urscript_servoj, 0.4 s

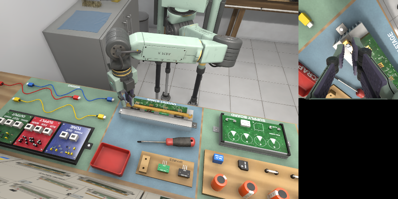R joints -44 105 75 101 72 102 62, 698 -71 77, 0 0 -100, -85 53 0, 14. Torso joints 537. Camera 1102 182 622, -61 -24 -75, -36 93 -1
servoj([-0.7753, 1.8356, 1.3012, 1.7584, 1.2492, 1.7762, 1.0809])
rq_move(225)
set_torso([0.537])

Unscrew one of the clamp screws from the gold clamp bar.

servoj([-0.7531, 1.8254, 1.2994, 1.7421, 1.2636, 1.7891, 2.0660])
